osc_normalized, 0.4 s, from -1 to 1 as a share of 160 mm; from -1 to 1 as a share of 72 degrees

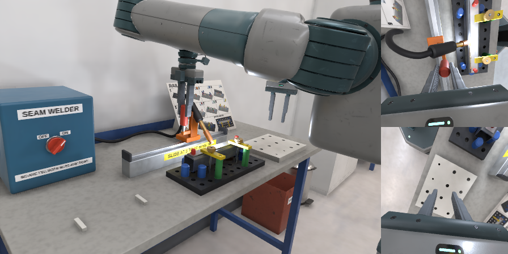R 450 -397 158, 0 0 -100, 96 30 0, 44. L 625 15 201, 0 1 -100, -100 0 0, 30. Base. Camera -98 726 444, 67 -69 -28, -71 -71 6

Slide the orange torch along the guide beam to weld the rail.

[0.000, 0.000, 0.000, 0.000, 0.000, 0.000, 0.32, 0.000, -0.012, 0.000, 0.000, 0.000, 0.000, 0.99, 0.000, 0.000, 0.000]
